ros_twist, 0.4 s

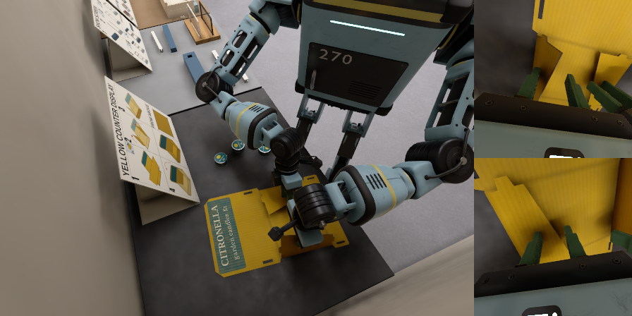R 446 -39 811, 26 22 -94, 72 60 34, 39. L 553 21 849, -4 -4 -100, -77 -64 5, 45. Base. Camera 819 3 1551, -50 -29 -82, -44 90 -4

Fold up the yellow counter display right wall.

right_twist: {linear: {x: 0.000, y: 0.000, z: 0.000}, angular: {x: 0.00, y: 0.00, z: 0.00}}
right_gripper: {position: 0.039}
left_twist: {linear: {x: 0.058, y: 0.046, z: -0.045}, angular: {x: 0.07, y: -0.08, z: 0.00}}
left_gripper: {position: 0.030}
cmd_vel: {linear: {x: 0.000, y: 0.000}, angular: {z: 0.000}}
